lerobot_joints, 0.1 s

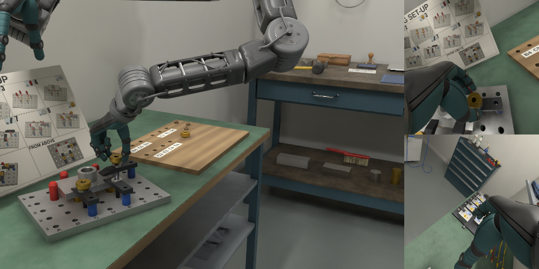R joints 47 7 -38 89 12 -93 37, 635 -48 371, 0 0 -100, 100 0 0, 96, tips 15 -12 123, 21 106 124, 4 106 125, -13 107 122. L joints 36 25 -75 90 74 -59 -48, 337 -31 89, -13 5 -99, 22 97 2, 39, tips 15 -19 124, 24 -73 125, 6 -74 125, -10 -41 61. Torso joints 553. Base. Camera 1220 391 471, -92 -21 -32, -22 97 1
{"right_j1.pos": 47.3, "right_j2.pos": 7.2, "right_j3.pos": -37.6, "right_j4.pos": 89.0, "right_j5.pos": 12.0, "right_j6.pos": -92.8, "right_j7.pos": 37.1, "right_grip.pos": 100, "right_thumb_x.pos": 14.9, "right_thumb_y.pos": -12.0, "right_thumb_z.pos": 123.1, "right_index_x.pos": 21.1, "right_index_y.pos": 105.7, "right_index_z.pos": 124.2, "right_middle_x.pos": 4.0, "right_middle_y.pos": 106.3, "right_middle_z.pos": 125.3, "right_ring_x.pos": -12.5, "right_ring_y.pos": 106.7, "right_ring_z.pos": 121.6, "left_j1.pos": 36.1, "left_j2.pos": 24.5, "left_j3.pos": -74.9, "left_j4.pos": 90.4, "left_j5.pos": 73.8, "left_j6.pos": -59.4, "left_j7.pos": -48.4, "left_grip.pos": 41, "left_thumb_x.pos": 14.5, "left_thumb_y.pos": -19.3, "left_thumb_z.pos": 123.9, "left_index_x.pos": 24.2, "left_index_y.pos": -72.9, "left_index_z.pos": 125.1, "left_middle_x.pos": 5.8, "left_middle_y.pos": -73.8, "left_middle_z.pos": 125.5, "left_ring_x.pos": -10.0, "left_ring_y.pos": -40.9, "left_ring_z.pos": 61.0, "t1.pos": 552.8, "forward.pos": 0.0, "left.pos": 0.0, "turn_left.pos": 0.0}

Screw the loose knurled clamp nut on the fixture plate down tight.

{"right_j1.pos": 47.3, "right_j2.pos": 7.2, "right_j3.pos": -37.6, "right_j4.pos": 89.0, "right_j5.pos": 12.0, "right_j6.pos": -92.8, "right_j7.pos": 37.1, "right_grip.pos": 100, "right_thumb_x.pos": 14.9, "right_thumb_y.pos": -12.0, "right_thumb_z.pos": 123.1, "right_index_x.pos": 21.1, "right_index_y.pos": 105.6, "right_index_z.pos": 124.3, "right_middle_x.pos": 3.9, "right_middle_y.pos": 106.3, "right_middle_z.pos": 125.3, "right_ring_x.pos": -12.6, "right_ring_y.pos": 106.7, "right_ring_z.pos": 121.6, "left_j1.pos": 34.8, "left_j2.pos": 26.7, "left_j3.pos": -75.5, "left_j4.pos": 94.2, "left_j5.pos": 68.9, "left_j6.pos": -55.3, "left_j7.pos": -47.9, "left_grip.pos": 29, "left_thumb_x.pos": 15.4, "left_thumb_y.pos": -25.6, "left_thumb_z.pos": 123.9, "left_index_x.pos": 23.2, "left_index_y.pos": -68.9, "left_index_z.pos": 126.1, "left_middle_x.pos": 6.8, "left_middle_y.pos": -68.8, "left_middle_z.pos": 125.5, "left_ring_x.pos": -10.0, "left_ring_y.pos": -39.9, "left_ring_z.pos": 66.1, "t1.pos": 552.8, "forward.pos": -0.1, "left.pos": 0.0, "turn_left.pos": 0.0}
